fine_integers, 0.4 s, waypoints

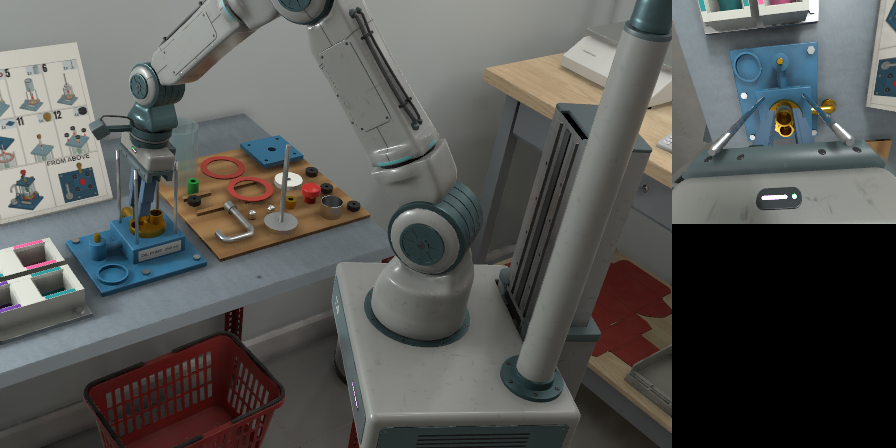R 497 -274 949, 13 7 -99, 47 -88 0, 24. Base. Camera 406 967 1750, -17 -82 -55, -99 13 12
49671,-27406,94930,-30100,-7458,-2261,2450,0,0,0

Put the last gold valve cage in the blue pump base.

49677,-27414,93943,-30101,-7469,-2262,2147,-2,0,-2
